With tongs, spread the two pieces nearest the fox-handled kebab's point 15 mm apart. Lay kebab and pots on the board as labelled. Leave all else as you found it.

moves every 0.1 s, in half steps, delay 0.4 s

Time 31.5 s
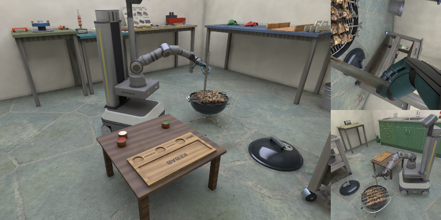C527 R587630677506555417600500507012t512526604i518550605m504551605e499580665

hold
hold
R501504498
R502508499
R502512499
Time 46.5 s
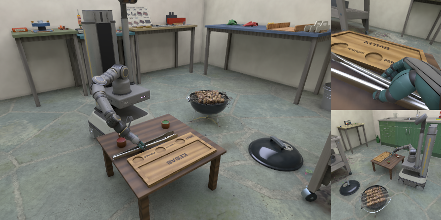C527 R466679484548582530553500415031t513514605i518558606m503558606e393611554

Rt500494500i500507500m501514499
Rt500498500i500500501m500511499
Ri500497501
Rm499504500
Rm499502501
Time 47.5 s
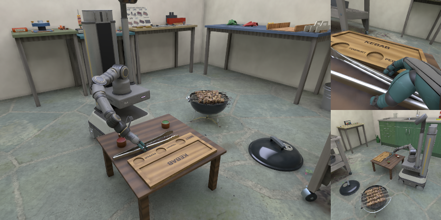C527 R466679484548582530553500415060t512505604i518574605m504580604e393611554

R501402502502498501500e488446507
R505388505501496502500m500498500e491436510
R526394526500484508500
R557422559499462520500
R585454591500442531500
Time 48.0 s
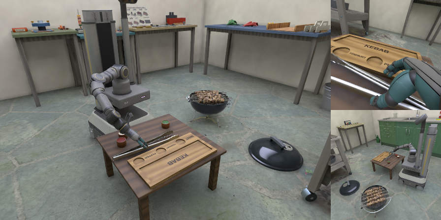C527 R466672484548582530553500415058t512505604i518574605m503576605e392606555

R602478613500430539500
R603488619497424543500
R595494617495422542500
R585496614493422542500
R576496612491422541500
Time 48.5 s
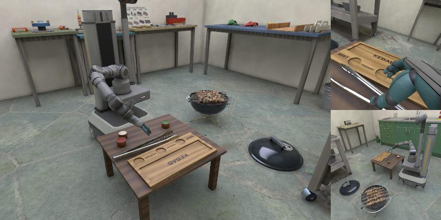C527 R473655491537586536565504424057t512505604i518574605m503574605e395594555

R568496609489422542500e595482507
R559496605487422542500
R554498598485422541500
R548498592481422538500
R545500585479422538500
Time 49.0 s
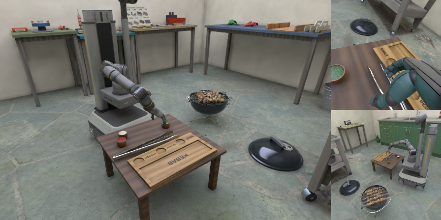C527 R489654513491591540590524463057t512505604i518574605m503574605e413586554

R545498580478424535500
R546500577476424535500
R547500573474424534500
R548500569473422532500
R551500565471422531500e581504547
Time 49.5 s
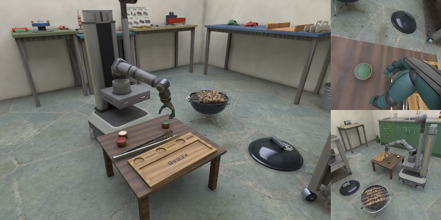C527 R498653531452586515588548507057t512505604i518574605m503574605e431584557

R555500565469422529500
R559502564467422529500
R564500563466424526500
R566502563465424524500
R562500556468432518500
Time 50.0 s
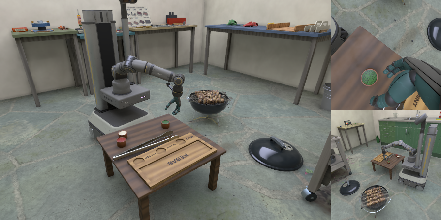C527 R507653544437572471563569536057t512505604i518574605m503574605e448582565

R552500547473444516500
R535500532483462510500
R520500518
hold
hold
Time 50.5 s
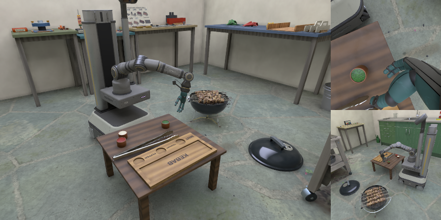C527 R519653554452550428528586542057t512505604i518574605m503574605e462584576

hold
R498500499500500500500
hold
B499501500
B498505499
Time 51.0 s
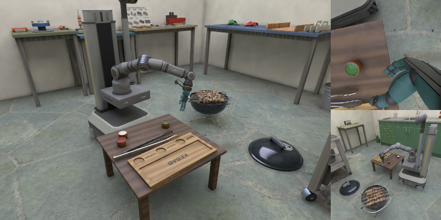C527 R524653558463543417517590539057t512505604i518574605m503574605e466584581

R500498500 B496511498
B493517498
B490522498
B487528497
B485534496
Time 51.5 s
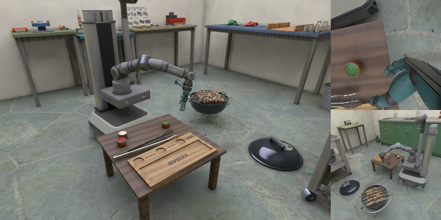C527 R524653559463543417517591539057t512505604i518574605m503574605e466584582

B483539495
B482543495
B480548494
B478553493
B475557493
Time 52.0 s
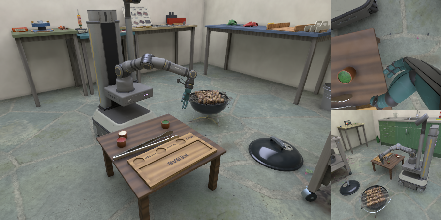C527 R529653570462543418518590539057t512505604i518574605m503574605e471584593

B474560493
B473563493
B472566492
B471569492
B470570491
